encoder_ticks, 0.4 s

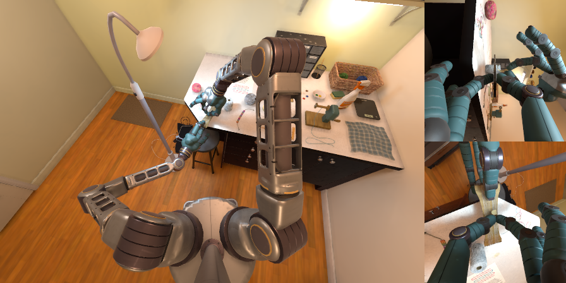R joints -17 51 -15 90 11 33 -57, 791 -12 1038, 14 27 -95, 55 78 30, 0, tips 0 -12 232, 37 124 232, 0 12 236, -37 124 232. L joints 71 100 46 118 -62 -38 113, 729 31 976, 88 -48 -1, 1 0 100, 0, tips 0 14 231, 37 -124 232, 0 -13 234, -37 -124 232. Torso joints 230. Camera 44 -2 1916, 50 -3 -87, -5 -100 0
1856,2624,1878,3070,2177,2427,1395,0,0,-12,232,37,124,232,0,12,236,-37,124,232,2859,3190,2570,3386,1345,1615,3328,0,0,14,231,37,-124,232,0,-13,234,-37,-124,232,230

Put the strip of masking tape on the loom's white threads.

1851,2629,1868,3069,2195,2427,1438,0,0,7,223,37,124,232,0,-19,220,-37,124,232,2859,3191,2570,3385,1343,1615,3330,0,0,-2,224,37,-124,232,0,13,222,-37,-124,232,230
